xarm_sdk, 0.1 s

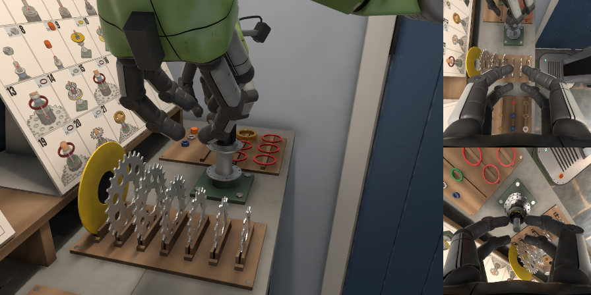R 528 -58 119, 0 0 -100, -75 67 0, 22, tips 18 -19 131, 18 19 131, -18 19 130, -18 -19 131. L 497 129 190, 0 -53 -85, -100 0 0, 12, tips 18 14 147, 18 -14 146, -18 -14 146, -18 14 146. Base. Camera 397 435 300, 22 -89 -41, -97 -24 2
right.set_servo_cartesian([528.1, -58.4, 119.0, -179.9, 0.1, -131.7])
right.set_gripper_position(151)
right.move_thumb(18.4, -19.0, 130.5)
right.move_index(18.4, 19.4, 131.1)
right.move_middle(-18.4, 19.0, 130.2)
right.move_ring(-18.4, -18.7, 130.8)
left.set_servo_cartesian([497.4, 129.3, 189.7, -179.9, -32.3, -89.9])
left.set_gripper_position(83)
left.move_thumb(18.4, 14.3, 146.5)
left.move_index(18.4, -14.0, 146.3)
left.move_middle(-18.4, -14.1, 146.3)
left.move_ring(-18.4, 14.1, 146.3)
base.move(0.0, 0.0, 0.0)

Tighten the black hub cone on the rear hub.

right.set_servo_cartesian([520.1, -55.1, 119.3, -180.0, 0.0, -102.2])
right.move_index(18.4, 19.9, 131.1)
right.move_middle(-18.4, 19.2, 130.3)
right.move_ring(-18.4, -18.4, 130.0)
left.set_servo_cartesian([497.6, 129.4, 189.6, -179.9, -32.2, -89.9])
left.move_thumb(18.4, 14.2, 146.5)
left.move_index(18.4, -14.2, 146.4)
left.move_middle(-18.4, -14.3, 146.4)
left.move_ring(-18.4, 14.2, 146.4)
base.move(0.0, 0.1, 0.0)
